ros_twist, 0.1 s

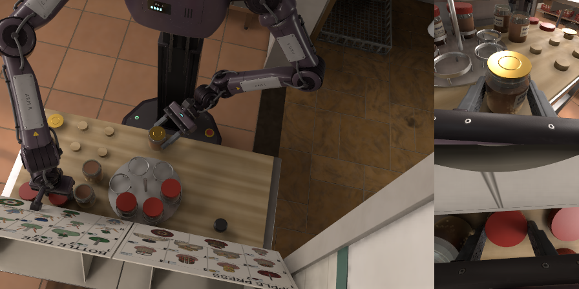R 573 -242 910, -1 0 -100, 2 -100 0, 59. L 328 9 928, 72 -61 -34, -64 -76 0, 57. Base. Camera 948 139 2227, -44 4 -90, -16 98 13

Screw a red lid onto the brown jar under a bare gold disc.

right_twist: {linear: {x: -0.053, y: 0.006, z: 0.117}, angular: {x: 0.00, y: 0.01, z: 1.45}}
right_gripper: {position: 0.045}
left_twist: {linear: {x: 0.000, y: 0.000, z: 0.000}, angular: {x: 0.00, y: 0.00, z: 0.00}}
left_gripper: {position: 0.044}
cmd_vel: {linear: {x: 0.000, y: 0.000}, angular: {z: 0.00}}
